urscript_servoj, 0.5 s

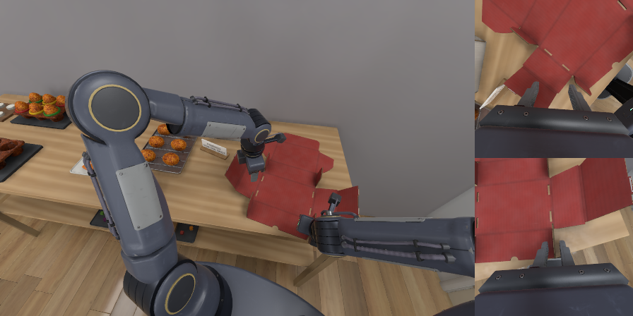R joints -11 27 20 139 -95 38 112, 368 -95 912, 47 1 -88, 1 -100 -1, 22. L joints -6 24 13 106 -35 55 -17, 454 146 987, 14 3 -99, -82 -56 -13, 60. Torso joints 517. Base. Camera 45 30 1528, 61 25 -75, 38 -93 0
servoj([-0.1981, 0.4715, 0.3465, 2.4204, -1.6597, 0.6552, 1.9579]) # right
rq_move(203) # right
servoj([-0.1050, 0.4204, 0.2292, 1.8481, -0.6184, 0.9581, -0.3004]) # left
rq_move(116) # left
set_torso([0.517])
set_base([0.000, 0.000, 0.0000])

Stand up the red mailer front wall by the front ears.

servoj([-0.1431, 0.4546, 0.3832, 2.3321, -1.2508, 0.6491, 1.5444]) # right
rq_move(254) # right
servoj([-0.1115, 0.4117, 0.2610, 1.8915, -0.6698, 0.9164, -0.4223]) # left
set_base([0.000, 0.000, -0.0001])
